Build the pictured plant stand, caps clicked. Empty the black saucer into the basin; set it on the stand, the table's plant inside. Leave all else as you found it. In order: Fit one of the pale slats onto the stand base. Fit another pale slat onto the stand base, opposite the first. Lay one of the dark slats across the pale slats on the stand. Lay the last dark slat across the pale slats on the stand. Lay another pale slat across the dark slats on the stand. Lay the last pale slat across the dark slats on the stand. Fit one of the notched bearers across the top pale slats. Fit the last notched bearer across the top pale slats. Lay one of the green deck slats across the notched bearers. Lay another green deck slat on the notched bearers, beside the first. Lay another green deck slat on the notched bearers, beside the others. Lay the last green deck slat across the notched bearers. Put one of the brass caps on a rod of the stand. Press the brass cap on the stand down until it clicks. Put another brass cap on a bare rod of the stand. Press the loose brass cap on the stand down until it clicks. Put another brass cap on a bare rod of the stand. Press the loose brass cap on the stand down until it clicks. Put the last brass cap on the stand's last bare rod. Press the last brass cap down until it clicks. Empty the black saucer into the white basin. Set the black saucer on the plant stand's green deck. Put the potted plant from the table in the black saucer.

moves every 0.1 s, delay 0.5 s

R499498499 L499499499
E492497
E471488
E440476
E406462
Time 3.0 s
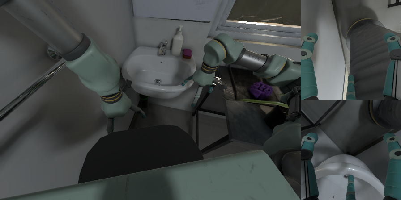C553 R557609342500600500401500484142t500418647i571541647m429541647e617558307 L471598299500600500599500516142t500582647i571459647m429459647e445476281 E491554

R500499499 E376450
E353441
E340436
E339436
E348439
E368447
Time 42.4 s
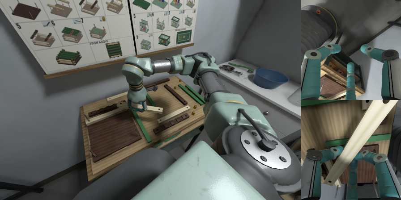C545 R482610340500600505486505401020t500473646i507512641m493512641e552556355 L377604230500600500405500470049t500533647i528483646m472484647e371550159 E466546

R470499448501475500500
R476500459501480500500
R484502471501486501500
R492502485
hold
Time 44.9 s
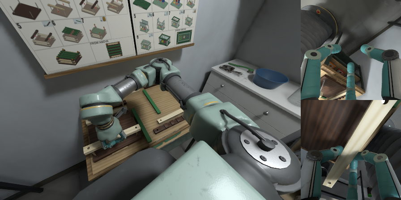C545 R459616302497600505549506413020t500473646i507512641m493512641e510559350 L377604230500600500405500470049t500533647i528483646m472484647e371550160 E466546

hold
hold
R503498500
hold
hold
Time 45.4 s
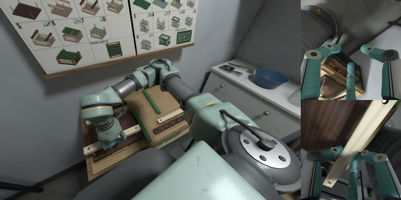C545 R459617302497600505549506413020t500473646i507512641m493512641e510559349 L377604230500600500405500470049t500533647i528483646m472484647e371550160 E466546

hold
R503508499
R502518499500500499500
R502528499
R502533499501500498500
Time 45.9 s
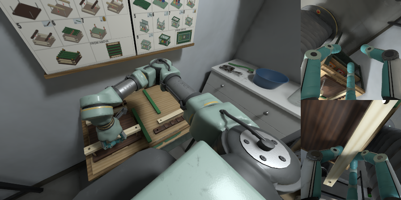C545 R459617302497600505549506413020t500473646i507512641m493512641e510559349 L377604230500600500405500470049t500533647i528483646m472484647e371550159 E466546

R502534500m504492496
R502533499
R502527500500500499500
R502519500
R502511500
hold
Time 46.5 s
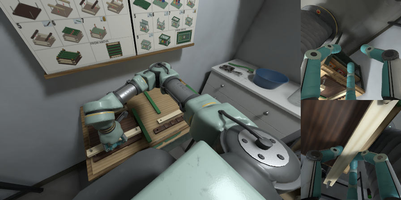C545 R459624302498600506549506413020t500473646i507512641m493512641e510564349 L377604230500600500405500470049t500533647i528483646m472484647e371550160 E466546

hold
hold
Rt500513495i497494497m504494497
Rt500505499i499498499m501498499
Rt500499500i501500500m499500500
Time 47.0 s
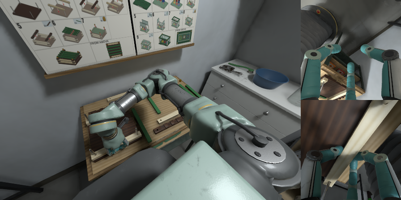C545 R459635302499600506549506413020t500473646i507512641m493512641e510571348 L377604230500600500405500470049t500533647i528483646m472484647e371550160 E466546

Rt500498500i502501500m498501500
Rt500497499i503501500m497501500
Rt500496500i504502501m496502501
Rt500493500i514504504m486504504
Rt500495500i516503504m485503504
Rt500496500i515502504m486502504
Rt500500501m489502503
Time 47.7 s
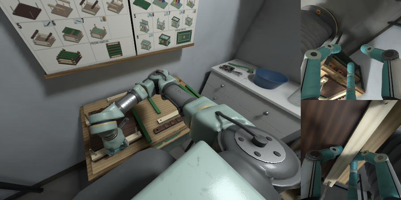C545 R460635302499600506549506413023t500471647i507513641m492513641e510571348 L377604230500600500405500470049t500533647i528483646m472484647e371550160 E466546

R502498499t500502500i505501502m489502503
R501493499t500503500m489503503
R501486499i502500501m490503503
R501478500m499501500
R504472503500498500500m502500500
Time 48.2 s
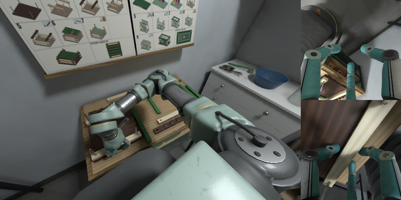C545 R460635302499600506549506413043t500464646i523516645m480515644e510571348 L377604230500600500405500470049t500533647i528483646m472484647e371550160 E466546

R510464510500489500500m503499499
R516456519499478500500m502499500
R522455527499468500500
R526460532499464499500m501500500
R526471532499462499500
